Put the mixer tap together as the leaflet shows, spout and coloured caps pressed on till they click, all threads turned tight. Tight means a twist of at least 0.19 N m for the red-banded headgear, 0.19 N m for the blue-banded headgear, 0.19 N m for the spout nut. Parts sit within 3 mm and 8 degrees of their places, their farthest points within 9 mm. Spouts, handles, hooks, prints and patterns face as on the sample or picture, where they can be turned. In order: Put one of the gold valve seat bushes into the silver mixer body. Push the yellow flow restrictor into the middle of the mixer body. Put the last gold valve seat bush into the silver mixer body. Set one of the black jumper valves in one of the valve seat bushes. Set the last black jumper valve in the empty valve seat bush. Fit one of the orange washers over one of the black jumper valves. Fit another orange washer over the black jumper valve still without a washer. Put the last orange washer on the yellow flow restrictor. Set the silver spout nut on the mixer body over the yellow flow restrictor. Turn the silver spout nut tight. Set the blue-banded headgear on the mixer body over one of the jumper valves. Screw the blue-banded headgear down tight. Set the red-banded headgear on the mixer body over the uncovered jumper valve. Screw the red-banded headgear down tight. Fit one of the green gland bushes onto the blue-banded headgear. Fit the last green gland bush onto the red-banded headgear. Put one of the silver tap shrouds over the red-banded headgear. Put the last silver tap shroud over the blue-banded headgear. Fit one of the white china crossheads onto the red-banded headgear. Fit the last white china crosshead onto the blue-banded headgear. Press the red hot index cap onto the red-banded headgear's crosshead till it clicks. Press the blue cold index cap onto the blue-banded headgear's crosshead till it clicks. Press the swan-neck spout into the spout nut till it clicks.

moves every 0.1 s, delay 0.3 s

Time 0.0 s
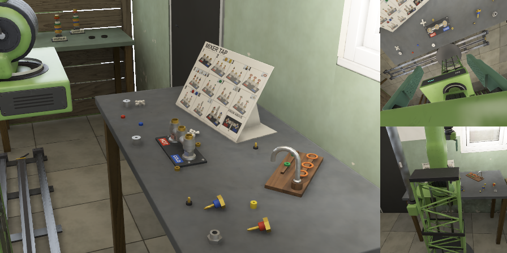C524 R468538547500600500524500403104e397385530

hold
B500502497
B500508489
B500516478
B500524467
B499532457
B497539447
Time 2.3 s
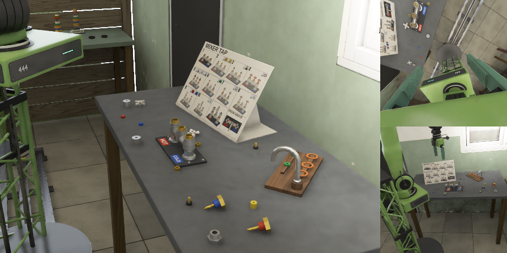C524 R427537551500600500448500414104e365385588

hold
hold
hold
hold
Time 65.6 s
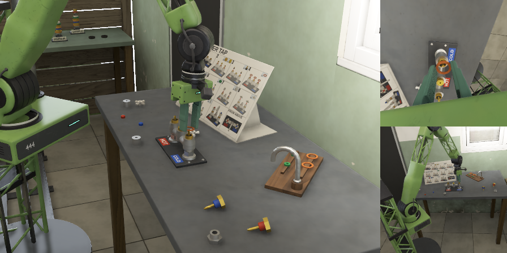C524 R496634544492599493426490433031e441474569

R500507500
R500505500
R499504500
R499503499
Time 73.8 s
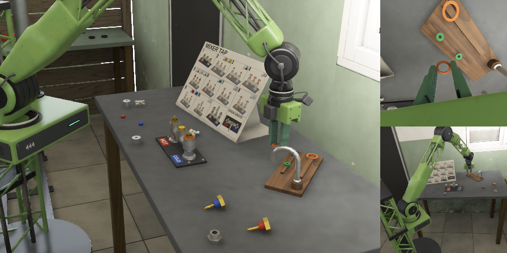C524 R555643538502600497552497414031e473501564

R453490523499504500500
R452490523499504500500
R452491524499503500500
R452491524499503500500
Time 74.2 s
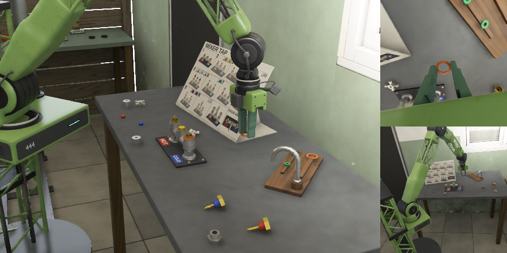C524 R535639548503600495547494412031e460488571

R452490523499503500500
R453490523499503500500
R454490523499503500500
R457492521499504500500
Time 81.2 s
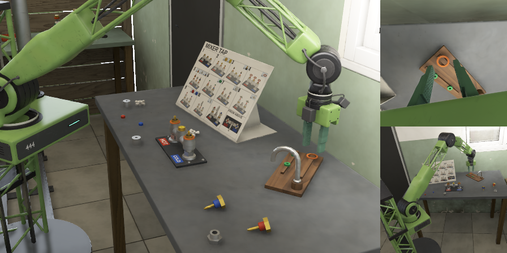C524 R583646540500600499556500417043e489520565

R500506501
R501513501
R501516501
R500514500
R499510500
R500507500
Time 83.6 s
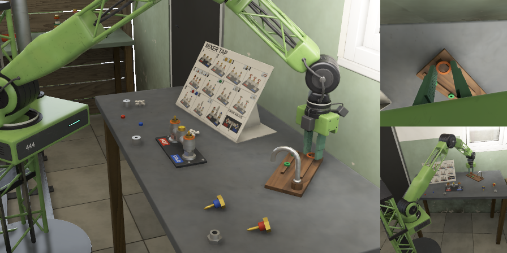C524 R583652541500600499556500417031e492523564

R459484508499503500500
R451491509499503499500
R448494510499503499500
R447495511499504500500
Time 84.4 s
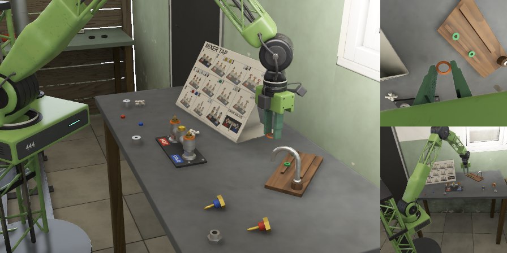C524 R552640547502600497549496413031e472498569

R446495510499504500500
R446495510499504500500
R447495510499503500500
R448495510499503500500
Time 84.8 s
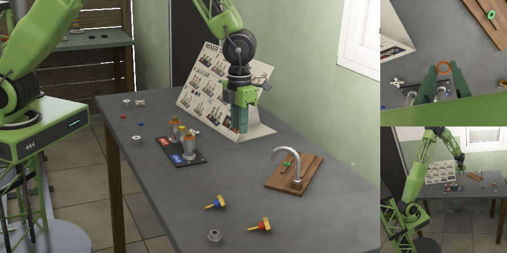C524 R529637551503600494544493411031e458486572

R451495510499504500500
R457496508499503500500
R466497506499502501500
R476498505499502501500
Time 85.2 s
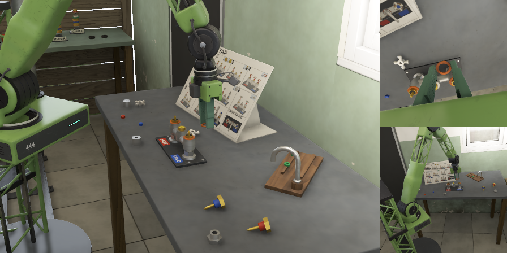C524 R506635555504600492540491409031e445476575

R484498504
R490499502500501500500
R495500500
R498500500
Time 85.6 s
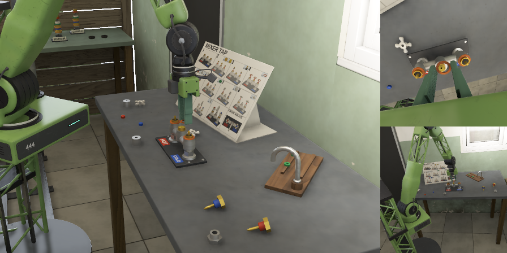C524 R493634558503599491536490407031e437471578

hold
hold
hold
hold
R500503501
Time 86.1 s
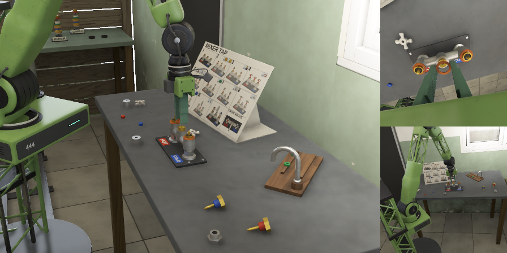C524 R491634558503599491536490407031e435470578

R499506502
R499508501
R500508500
R500508500
R500506500
R500503499
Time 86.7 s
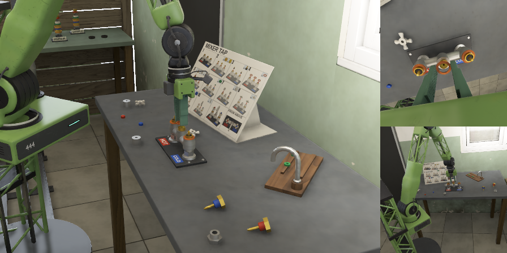C524 R491636558504599491536490407031e437471578

R501502499
R501502499
hold
R499502499503500501500
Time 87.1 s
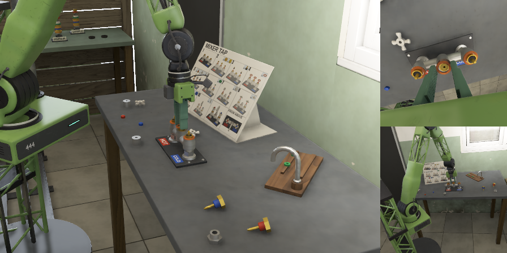C524 R491638558503599491536490407031e439472577

R499503501506500502500
R500503501506500503500
R500502501505500502500
R500501500503500501500
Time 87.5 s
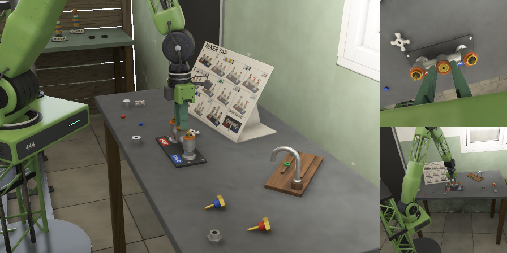C524 R491639558503600492536492407031e440473576

hold
R500500501
hold
R500500500500500500510
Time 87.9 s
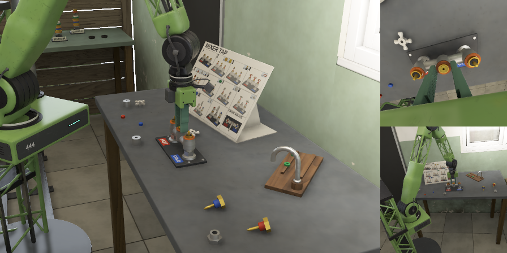C524 R491640558500600499536499407031e441474573

R500500500500500500507
hold
hold
hold
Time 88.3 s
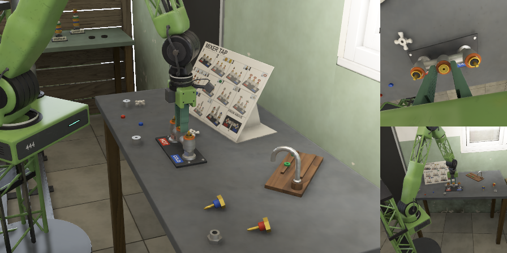C524 R491640558500600499536499407033e441474574

hold
R500495500
R500488499
R500479496
R502475491500499500500
R503481480501497500500
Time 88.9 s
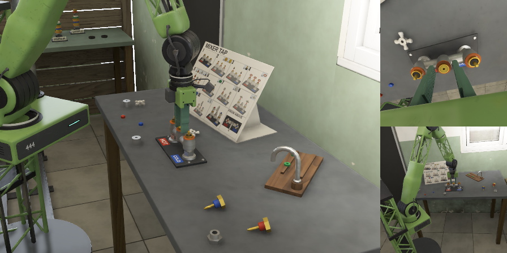C524 R491640558500600499536499407038e440473574

R506491468500495500500
R508500457500494500500
R509505452500494500500
R509509448500493500500
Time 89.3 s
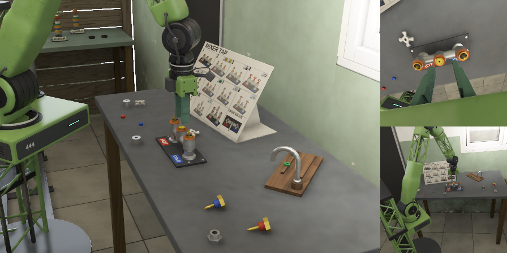C524 R492631554500600500538500408038e433469573

R509510448500493500500
R509509448499493500500
R510509448499493500500
R509508449499493500500
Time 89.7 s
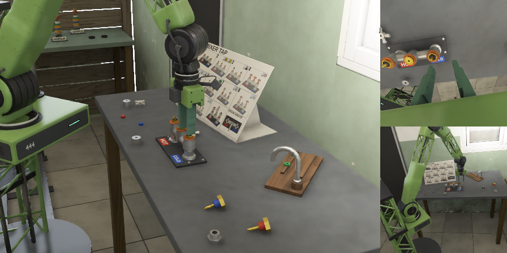C524 R495632534500600500547500412038e436473561

R509508448500493500500
R509509448500493500500
R509509448499493500500
R509509449499493499500
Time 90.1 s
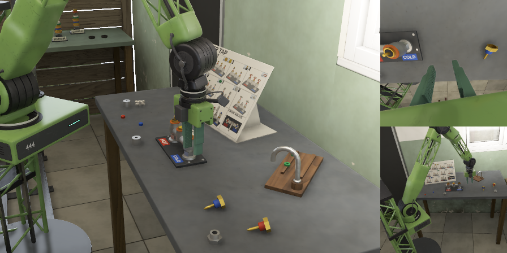C524 R499636512500600500556500417038e440480548

R509509449500493499500
R509509448500493500500
R509509449499493500500
R509508450499494500500
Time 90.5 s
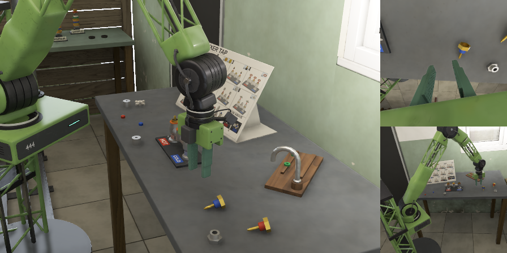C524 R503639490500600500564500423038e443488534

R508508453499494500500
R508507461499495500500
R506505468500496499500
R504503477500497499500
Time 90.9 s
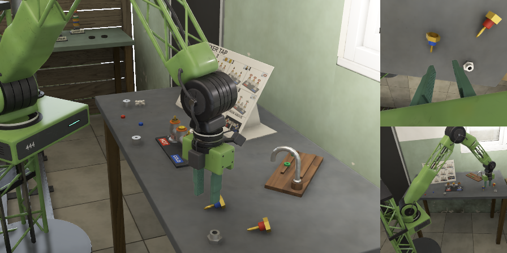C524 R507643468500600500571500430038e446497521

R502503484499498500500
R502502492
R501501496500499500500
R501500498
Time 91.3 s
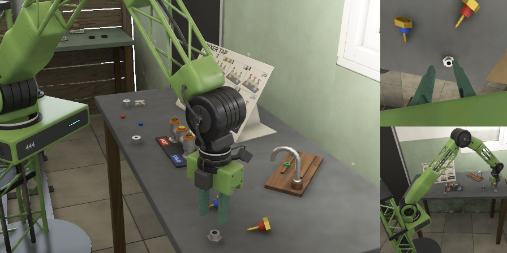C524 R510645454500600501576500435038e447504512

hold
hold
hold
hold
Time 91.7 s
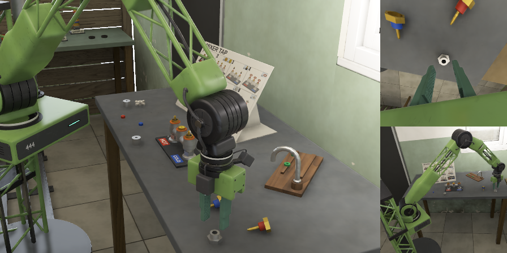C524 R510646451500600500577500436038e447506511

hold
R500506500
R500512501
R500517501
R500517500
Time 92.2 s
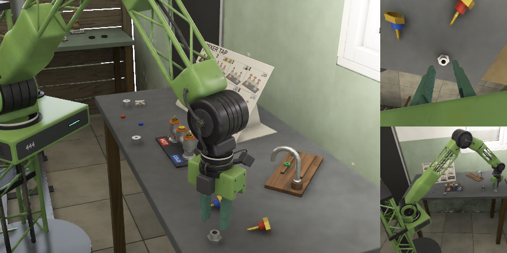C524 R511646451500600500577500436038e448506511

R500517500
R500515500
R500510500
R500505500
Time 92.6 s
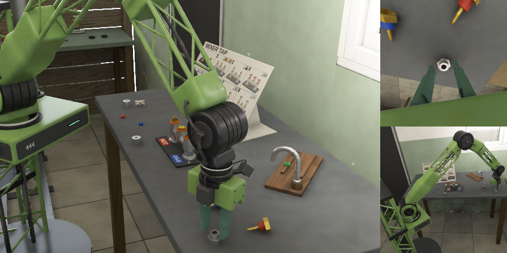C524 R511653451500600500577500436038e450509509

hold
R500500500500500500479
hold
hold
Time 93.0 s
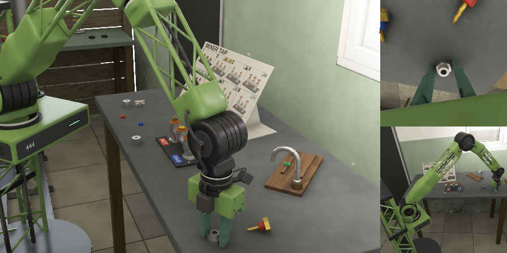C524 R511657451500600500577500436038e451512507

hold
hold
hold
hold
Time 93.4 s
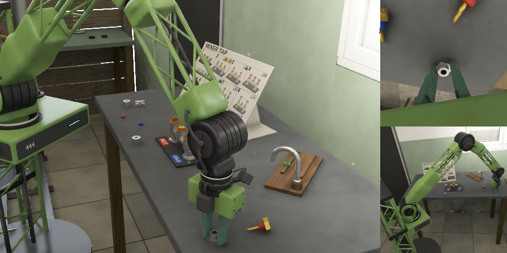C524 R511657451500600500577500436028e451512507

hold
R500494500
R500487502500499500500
R499477508500497500500
R497471516500494500500
R494475529500489500500
R493483540500484500500
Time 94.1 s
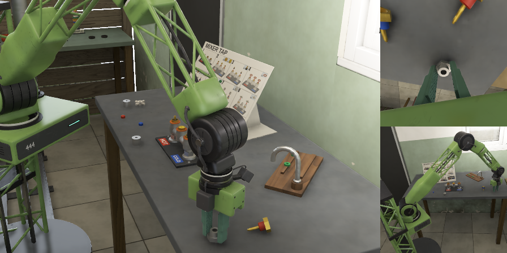C524 R511655451500600500577500436028e450510508

R492489548500482500500
R491490550500481500500
R491491550500481500500
R491492551501481501500
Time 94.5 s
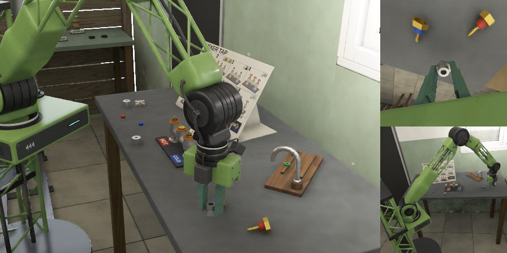C524 R508645463500600500586499449028e446500518

R491491551501481501500
R491490550500481500500
R491491550500481500500
R491491550501481500500
